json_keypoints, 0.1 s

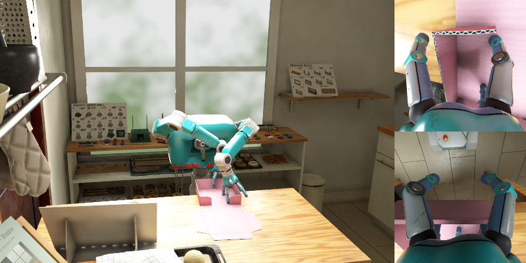R 367 50 34, -6 1 -100, 74 67 -4, 104, tips 0 -55 123, 54 0 123, 0 62 122, -61 0 122. L 549 88 31, 3 34 -94, 68 -70 -23, 126, tips 0 69 124, 73 0 123, 0 -73 123, -76 0 122. Base. Camera 2333 -435 891, -95 17 -27, 17 99 2
{"right": {"points": [374.1, 48.6, 153.8, 321.3, 8.1, 36.3, 412.8, 91.4, 31.7], "thumb": [0.0, -55.0, 123.4], "index": [54.5, 0.0, 123.3], "middle": [0.0, 62.2, 122.2], "ring": [-61.4, 0.0, 122.3]}, "left": {"points": [545.5, 47.8, 144.3, 598.4, 37.1, 14.6, 499.2, 139.1, 48.1], "thumb": [0.0, 69.0, 124.4], "index": [72.8, 0.0, 122.9], "middle": [0.0, -73.2, 122.9], "ring": [-75.9, 0.0, 122.1]}, "base": [0.0, 0.0, 0.000]}

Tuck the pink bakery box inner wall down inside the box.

{"right": {"points": [366.9, 50.3, 154.1, 319.7, 14.8, 36.6, 398.4, 88.1, 32.1], "thumb": [0.0, -55.1, 123.4], "index": [54.8, 0.0, 123.3], "middle": [0.0, 36.6, 122.2], "ring": [-34.9, 0.0, 122.2]}, "left": {"points": [547.4, 45.9, 128.3, 598.9, 42.1, -2.3, 498.3, 140.5, 36.8], "thumb": [0.0, 77.0, 121.2], "index": [72.7, 0.0, 123.0], "ring": [-70.2, 0.0, 124.2]}, "base": [0.1, 0.0, 0.000]}
